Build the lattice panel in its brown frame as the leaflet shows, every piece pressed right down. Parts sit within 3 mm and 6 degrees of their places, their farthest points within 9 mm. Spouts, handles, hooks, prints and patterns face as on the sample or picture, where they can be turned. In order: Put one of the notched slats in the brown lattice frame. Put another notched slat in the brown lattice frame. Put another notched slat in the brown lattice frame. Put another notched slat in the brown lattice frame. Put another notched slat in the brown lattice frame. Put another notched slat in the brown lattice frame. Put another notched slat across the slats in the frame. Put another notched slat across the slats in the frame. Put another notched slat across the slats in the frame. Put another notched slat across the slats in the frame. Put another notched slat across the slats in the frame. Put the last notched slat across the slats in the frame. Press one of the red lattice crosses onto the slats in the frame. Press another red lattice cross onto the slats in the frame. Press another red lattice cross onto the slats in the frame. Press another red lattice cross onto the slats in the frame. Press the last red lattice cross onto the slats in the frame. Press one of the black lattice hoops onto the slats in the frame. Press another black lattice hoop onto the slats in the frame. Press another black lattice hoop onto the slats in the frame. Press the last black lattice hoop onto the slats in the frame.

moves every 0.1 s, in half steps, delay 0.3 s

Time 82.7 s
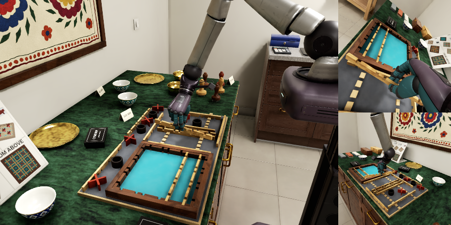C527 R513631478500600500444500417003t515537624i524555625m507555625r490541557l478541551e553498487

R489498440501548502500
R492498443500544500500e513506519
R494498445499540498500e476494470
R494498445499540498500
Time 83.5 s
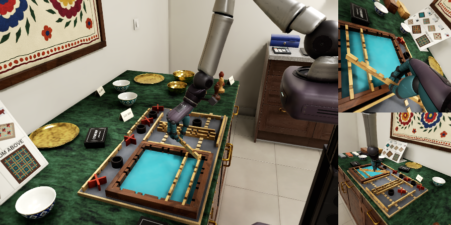C527 R509631458500600500410500456003t515537624i524555625m507555625r490542556l478542551e556495488

R487496441503550501500
R487498441503550501500
R489500440503550501500
R488502438502548499500
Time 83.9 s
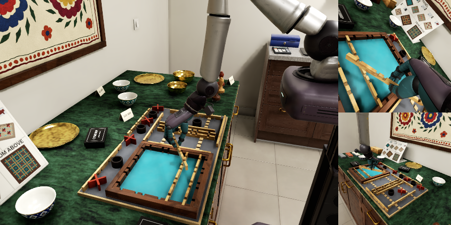C527 R506631448500600501402500482003t515537624i524555625m507555625r490542556l478542551e544492466

R489506436502548499500
R488514438500544500500
R490528440500538500500
R492534454500526500500
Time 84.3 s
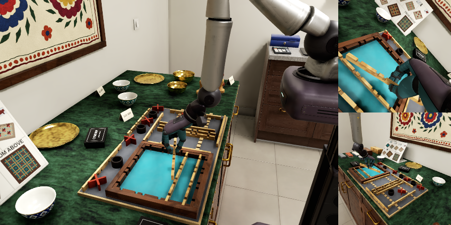C527 R504631439500600502400500507003t515537624i524555625m507555625r490542556l478542551e539492444

R496536472
R500526489
hold
hold
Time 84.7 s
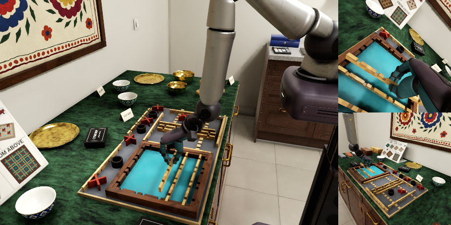C527 R502636428501600502405500530003t515537624i524555625m507555625r490542556l478542551e538496425

hold
Rt501517494r500501499l501499502
hold
Rl501499503
hold
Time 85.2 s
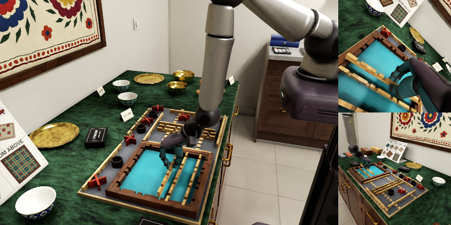C527 R502638428501600502405500531003t515537624i524555625m507555625r490542556l478542551e537499422

Rl501499502
Rl501499502
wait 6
R501498504
hold
hold
hold
hold
